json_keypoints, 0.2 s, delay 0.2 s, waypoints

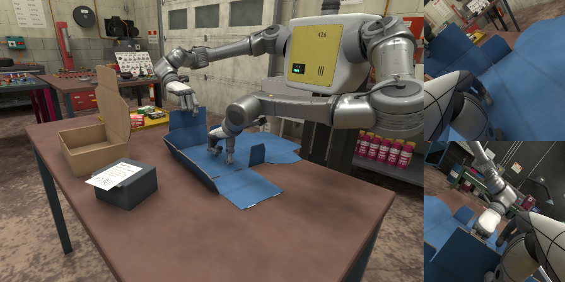R 598 -117 127, -1 34 -94, -1 94 34, 30, tips 14 18 123, 16 82 123, 6 47 80, -11 44 72. L 554 23 6, 1 -4 -100, -1 100 -4, 28, tips 15 -20 121, 16 -82 123, 6 -47 80, -11 -44 72. Base. Camera 988 640 383, -50 -78 -38, -84 54 1
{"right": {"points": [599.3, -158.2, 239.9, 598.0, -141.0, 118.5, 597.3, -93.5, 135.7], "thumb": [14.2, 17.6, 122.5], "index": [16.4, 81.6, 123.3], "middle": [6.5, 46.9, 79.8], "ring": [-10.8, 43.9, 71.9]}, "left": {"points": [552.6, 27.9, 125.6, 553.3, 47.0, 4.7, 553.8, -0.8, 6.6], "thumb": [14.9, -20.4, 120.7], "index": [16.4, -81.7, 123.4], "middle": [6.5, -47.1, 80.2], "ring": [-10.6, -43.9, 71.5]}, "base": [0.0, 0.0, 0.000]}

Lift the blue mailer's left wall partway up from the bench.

{"right": {"points": [601.7, -122.0, 256.5, 600.4, -101.5, 136.1, 599.9, -59.3, 151.7], "thumb": [15.2, 23.5, 121.5], "index": [16.9, 81.2, 123.6], "middle": [6.5, 46.6, 80.4], "ring": [-10.7, 44.2, 71.4]}, "left": {"points": [553.0, 28.5, 103.1, 552.8, 39.7, -17.5, 553.2, 6.5, -16.0], "thumb": [15.9, -29.3, 124.7], "index": [15.7, -80.3, 125.0], "middle": [6.5, -47.2, 80.3], "ring": [-10.6, -43.9, 71.6]}, "base": [0.1, -0.2, -0.001]}
